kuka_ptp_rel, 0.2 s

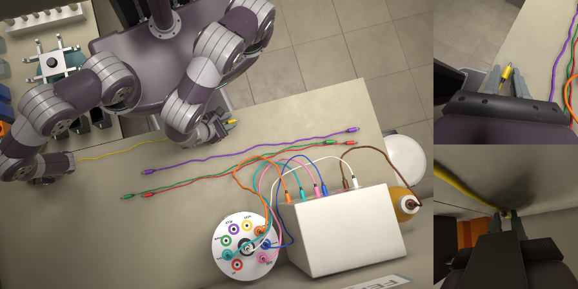R joints 73 64 39 89 30 -60 -172, 86 -607 18, -24 -73 -65, 95 -30 0, 24. L joints -58 60 41 82 -27 41 2, 203 83 18, -8 70 -71, 99 11 0, 26. Torso joints 794. Base. Camera 438 -78 1343, -13 6 -99, 41 91 0

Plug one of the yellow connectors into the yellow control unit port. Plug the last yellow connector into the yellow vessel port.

R: GRIP(24.2)
L: GRIP(25.8)
